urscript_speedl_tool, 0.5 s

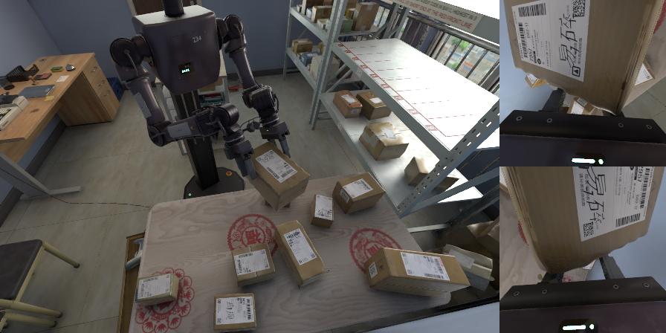R -18 560 462, 32 83 -46, 49 -56 -67, 54. L 106 561 553, 33 83 -45, -49 56 67, 53. Base. Camera 1681, -2 75 66, 100 2 0

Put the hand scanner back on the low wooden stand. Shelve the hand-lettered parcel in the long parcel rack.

speedl(in_tool([0.000, 0.000, -0.001, 0.00, 0.00, 0.00]), a=5) # right
rq_move(129) # right
speedl(in_tool([0.000, 0.000, -0.001, 0.00, 0.00, 0.00]), a=5) # left
rq_move(131) # left
set_base([-0.289, -0.001, -0.005])
